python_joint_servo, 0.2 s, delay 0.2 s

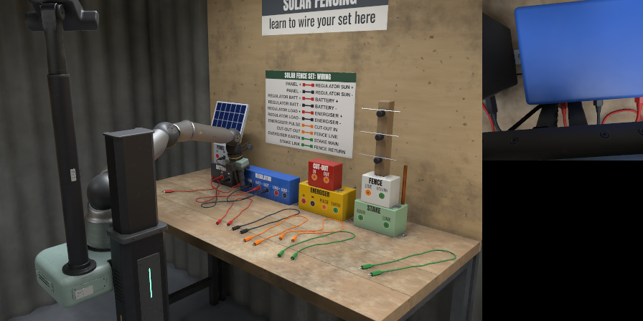R joints 60 69 -43 46 41 63 -1, 226 -734 47, 1 -22 -97, -100 -1 -1, 12. Torso joints 484. Base. Camera -1194 587 630, 71 -66 -24, -68 -73 -1
arm.servo_j([1.044, 1.203, -0.747, 0.805, 0.721, 1.098, -0.012])
arm.gripper.move(0.012)
torso.move(0.484)
base.move(0.000, 0.000, 0.000)

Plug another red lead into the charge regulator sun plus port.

arm.servo_j([1.046, 1.206, -0.746, 0.801, 0.721, 1.098, -0.011])
arm.gripper.move(0.025)
